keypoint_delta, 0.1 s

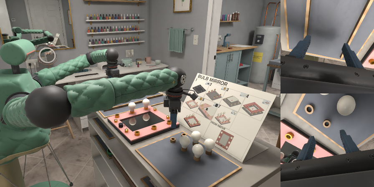R 142 436 805, -1 100 0, -8 0 -100, 60. L -187 419 1298, 0 100 0, 53 0 -85, 78. Base. Camera 552, -1 35 94, 100 2 0

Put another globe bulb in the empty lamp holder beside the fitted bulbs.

R529505459493500500510500499 B500500500
